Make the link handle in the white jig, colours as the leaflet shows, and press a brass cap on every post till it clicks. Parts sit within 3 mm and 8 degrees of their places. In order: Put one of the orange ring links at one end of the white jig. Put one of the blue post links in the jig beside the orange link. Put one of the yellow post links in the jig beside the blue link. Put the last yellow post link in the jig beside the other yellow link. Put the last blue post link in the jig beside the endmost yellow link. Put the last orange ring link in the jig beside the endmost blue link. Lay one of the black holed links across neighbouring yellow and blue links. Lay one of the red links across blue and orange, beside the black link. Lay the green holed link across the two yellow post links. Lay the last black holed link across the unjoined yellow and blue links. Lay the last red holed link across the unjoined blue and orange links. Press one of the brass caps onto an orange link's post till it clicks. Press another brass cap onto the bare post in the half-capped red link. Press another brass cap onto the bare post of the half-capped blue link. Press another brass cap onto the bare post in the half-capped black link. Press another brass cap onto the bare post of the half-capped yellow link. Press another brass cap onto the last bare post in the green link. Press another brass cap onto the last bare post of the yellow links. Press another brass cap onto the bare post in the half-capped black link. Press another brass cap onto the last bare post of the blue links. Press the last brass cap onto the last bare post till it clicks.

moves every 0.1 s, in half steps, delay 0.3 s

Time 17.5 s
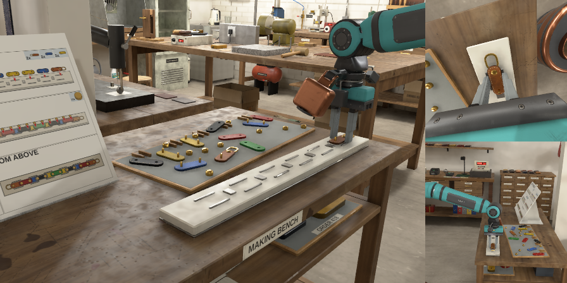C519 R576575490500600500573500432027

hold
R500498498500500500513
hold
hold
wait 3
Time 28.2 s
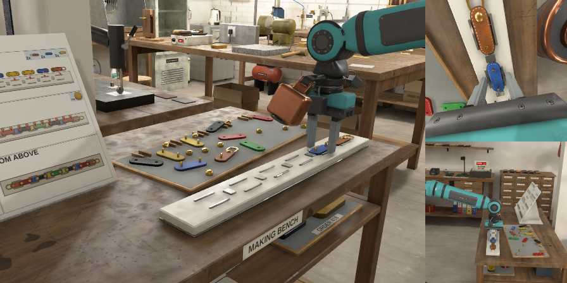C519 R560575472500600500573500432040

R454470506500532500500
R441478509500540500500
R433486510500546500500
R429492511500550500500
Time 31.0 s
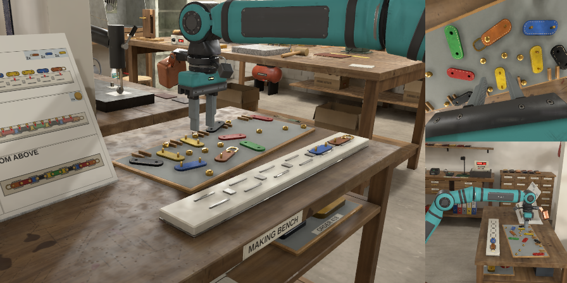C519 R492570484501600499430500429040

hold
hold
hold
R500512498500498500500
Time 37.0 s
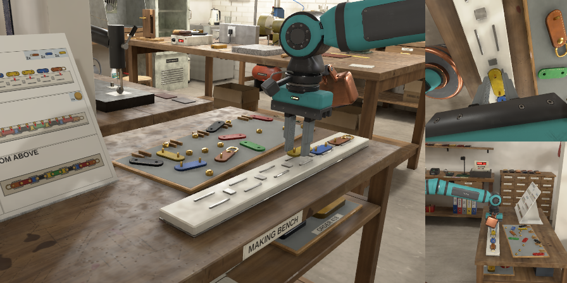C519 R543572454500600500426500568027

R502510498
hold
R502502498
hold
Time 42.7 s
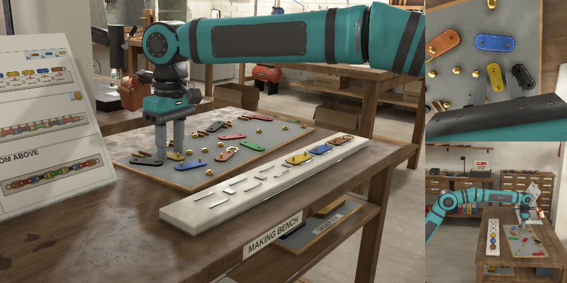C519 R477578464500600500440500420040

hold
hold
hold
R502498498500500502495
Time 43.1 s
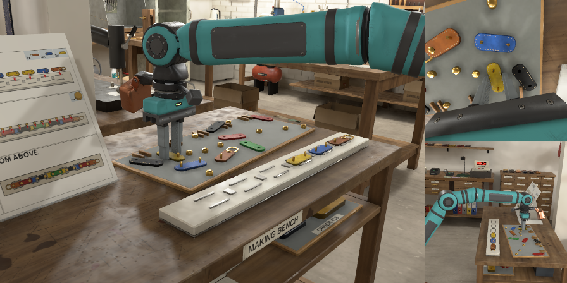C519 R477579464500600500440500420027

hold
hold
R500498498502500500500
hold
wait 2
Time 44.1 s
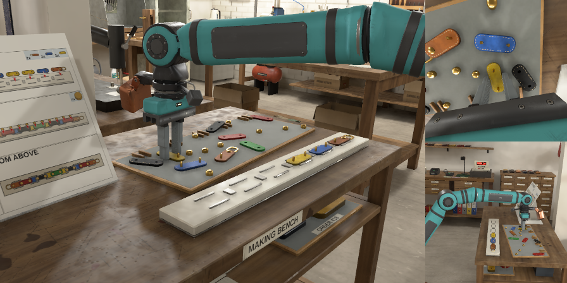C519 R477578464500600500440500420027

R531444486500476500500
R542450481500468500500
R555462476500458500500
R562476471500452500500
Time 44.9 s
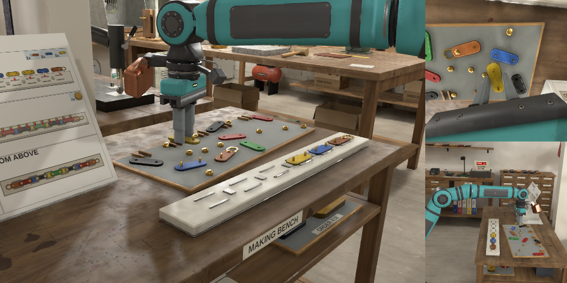C519 R487568459500600500464500407027

R571496469500444500500
R571496467500446500500
R571496467500446500500
R571496467500446500500
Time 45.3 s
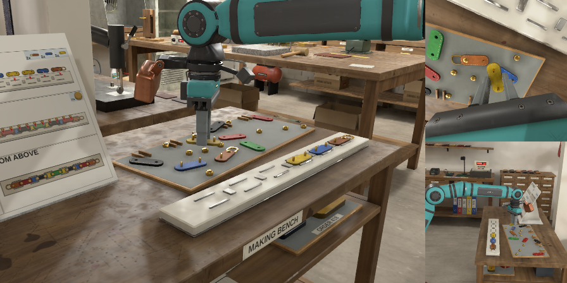C519 R498568455500600500492500400027

R571498469500444500500
R571498469500444500500
R571498469500444500500
R571498469500446500500
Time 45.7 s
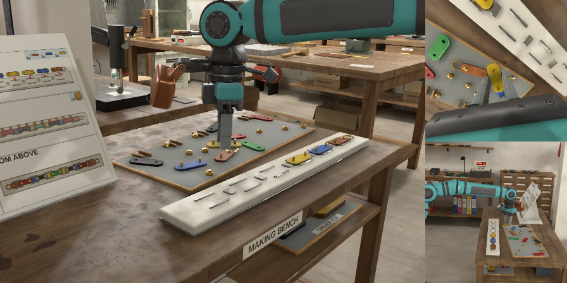C519 R508567450500600500521500402027

R571498469500446500500
R569498468500446500500
R565504469500448500500
R558508472498454500500
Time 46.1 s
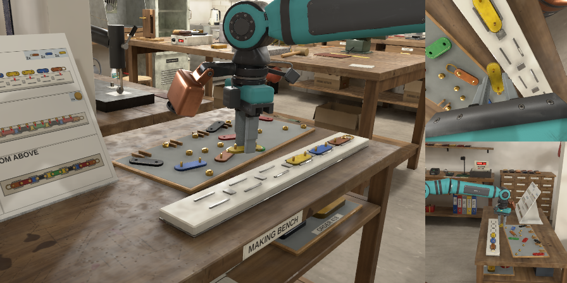C519 R518568445500600500548500412027

R549518479498464500500
R536520484498474500500
R522518490500484498500
hold
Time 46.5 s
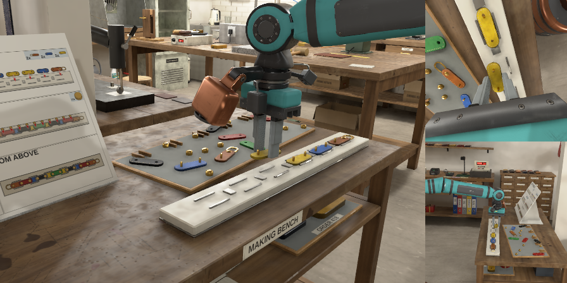C519 R527569441500600500568500427027

hold
hold
hold
hold
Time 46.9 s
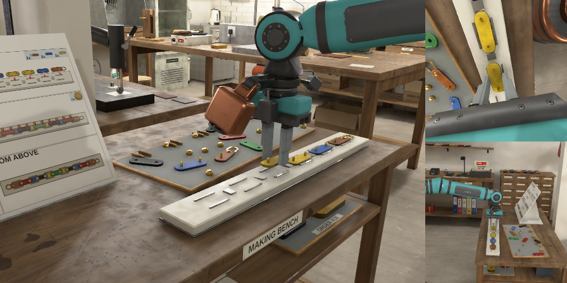C519 R530571440501600500573500432027

hold
R502498500
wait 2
R502506500
R502514500500498502500
R502520500
R502520498
R502516498
R500510498
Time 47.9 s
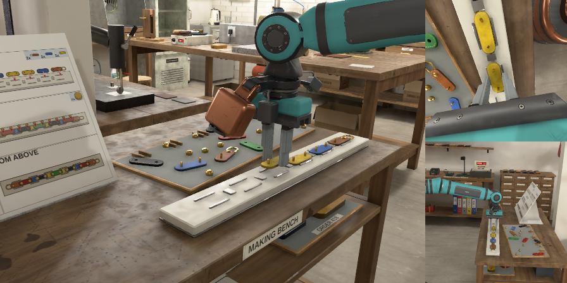C519 R530573440500600500573500432027

R500506498
hold
hold
hold
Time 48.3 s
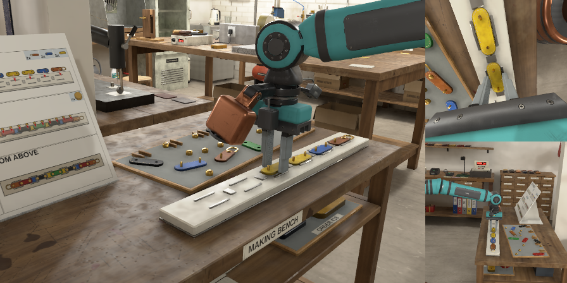C519 R530575440500600500574500432027

hold
R500498498
hold
hold
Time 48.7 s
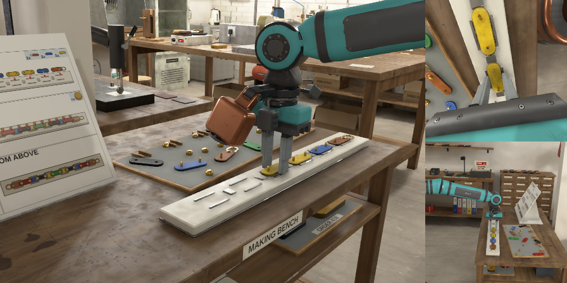C519 R530575440500600500574500432027

R500498498
hold
R500498498
hold
hold
R502498500500500500513
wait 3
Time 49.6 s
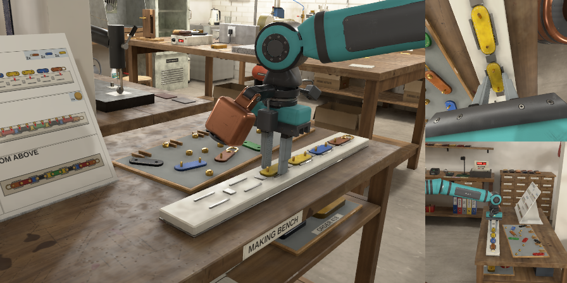C519 R530576440500600500574500432031

R500498498
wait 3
R502484498
R500470500
R489460502500502500500
R472458507500506500500
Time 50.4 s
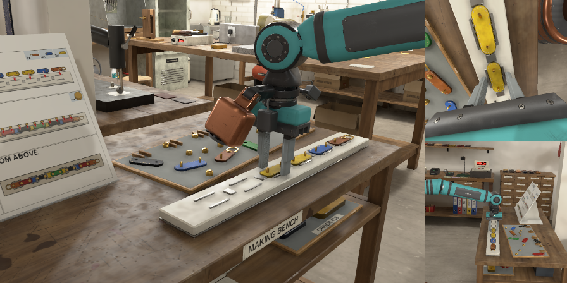C519 R530576440500600500574500432040

R449464513500510500500
R423470520500512500500
R402480524500514500500
R387488530500518500500
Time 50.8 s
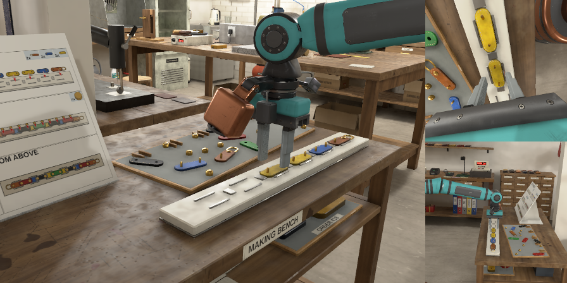C519 R528571441500600500573500431040

R376494530500520500500
R374498531500520500500
R381504528502518500500
R393512527502516500500
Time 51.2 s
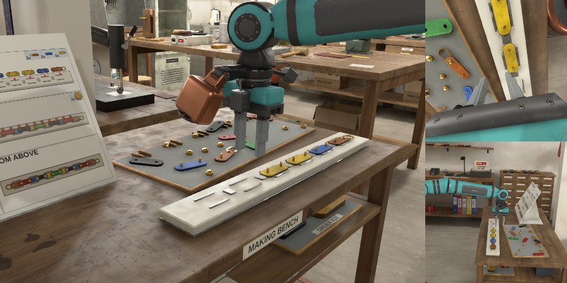C519 R513568444500600500567500426040

R417520521502512500500
R438526515500510502500
R464522509
hold
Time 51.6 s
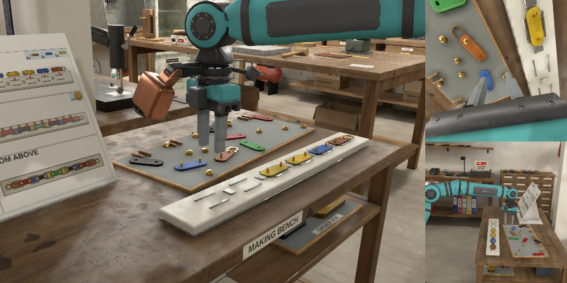C519 R495569449501600500560500420040

hold
hold
hold
R500512498
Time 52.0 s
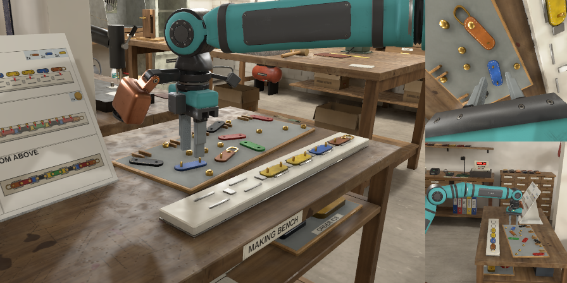C519 R489572450500600500557500418040

R500526498
R500534498
R502532500
R502522500
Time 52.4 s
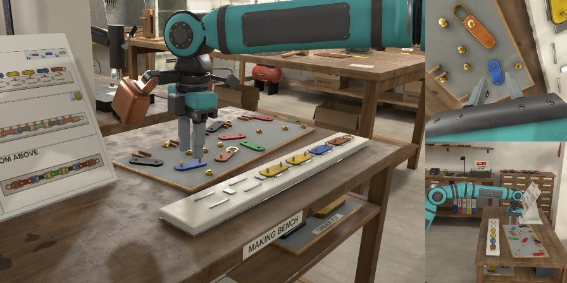C519 R489573450500600500557500418040

R502514500
R502508498
hold
hold
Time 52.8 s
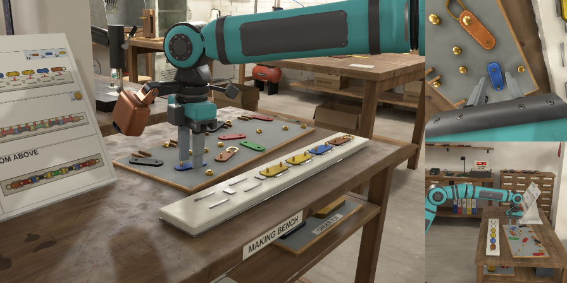C519 R489578451500600500557500418040

R502498498500500500484
hold
hold
hold
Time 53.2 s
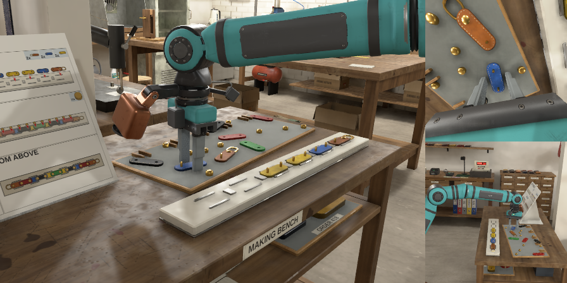C519 R489579450500600500557500418027

hold
R500496500500500500495
hold
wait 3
R502486498
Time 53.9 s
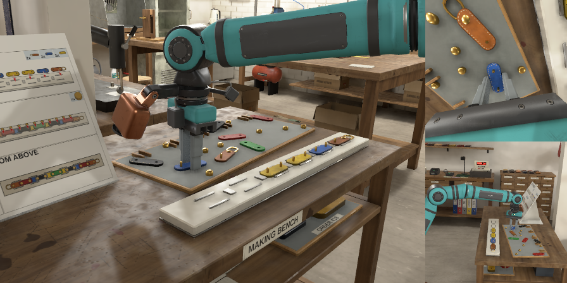C519 R489579451500600499557500418027

R505474497
R514456488502496500500
R527444475502494500500
R547444454500488500500
R566450431500484500500
R586466412500480500500
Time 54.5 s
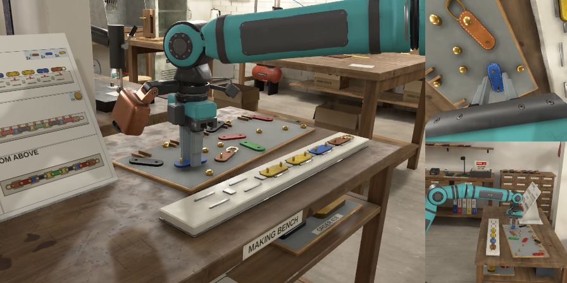C519 R490575450500600500558500418027

R596478400500478500500
R598494400500478500500
R590504409498480500500
R573516426498484500500
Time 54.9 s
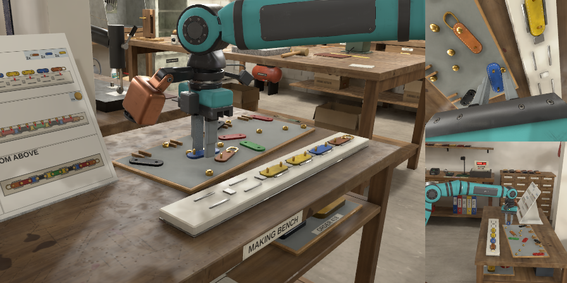C519 R499568440500600500564500423027

R555522445498488500500
R535518466
hold
R509502494500498500500
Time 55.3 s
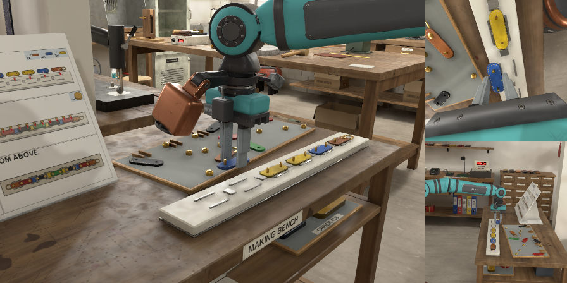C519 R512569427500600500571500430027

R504500499
hold
hold
R502506498
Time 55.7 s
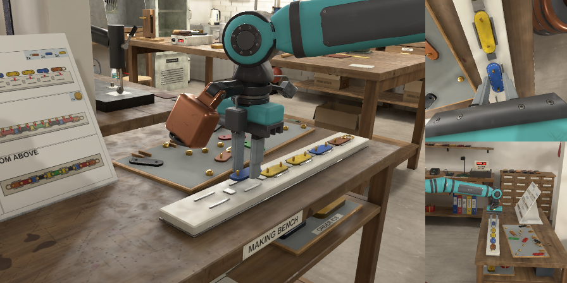C519 R515571424500600500573500432027

R502514498
R502520498
R502520500
R502514500
R502510500
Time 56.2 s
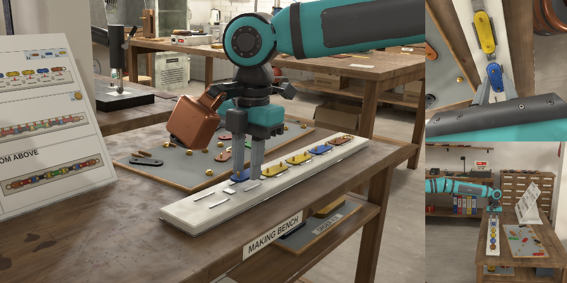C519 R515573424500600500573500432027

hold
hold
hold
hold
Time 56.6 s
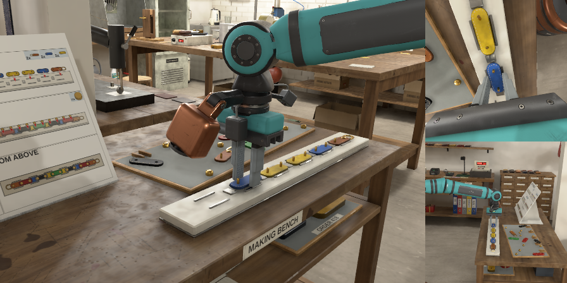C519 R515575424500600500573500432027

R502498500500500500513
hold
hold
hold
hold
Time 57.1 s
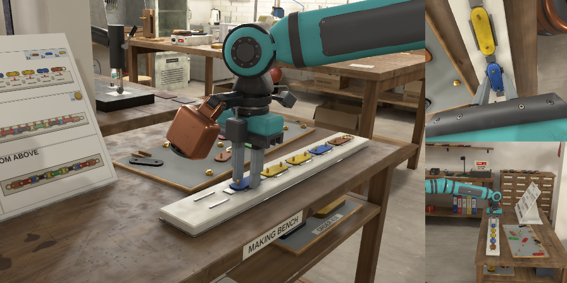C519 R515576424500600500573500432040

hold
R502484498
R502470500
R500460512500496500500
R496458530500492500500
R491464557500486500500
R487470581500482500500
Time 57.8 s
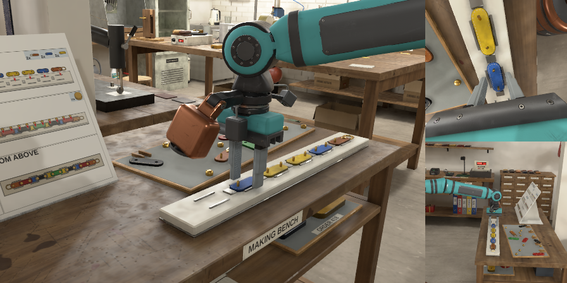C519 R515574424500600500573500432040

R482478605500476500500
R481486623500474500500
R480492630500470500500
R479498634500470500500
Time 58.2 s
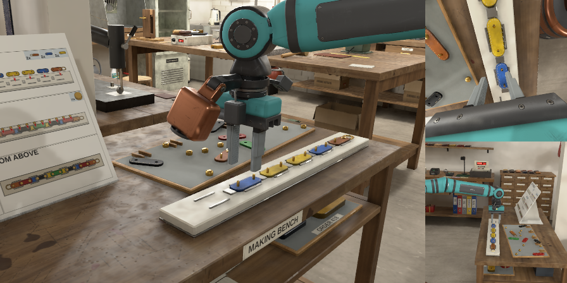C519 R513569432500600500578500437040

R480504627502472500500
R483510615502474500500
R487520591502480500500
R491526568502484500500
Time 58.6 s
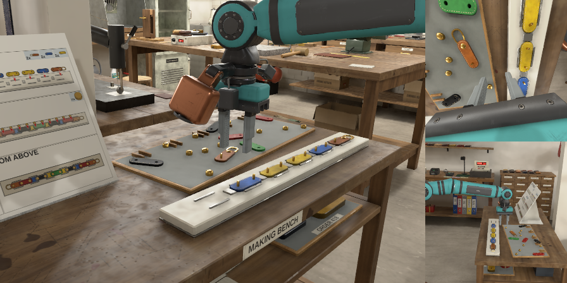C519 R510567451500600499586500450040

R495522540
hold
hold
hold
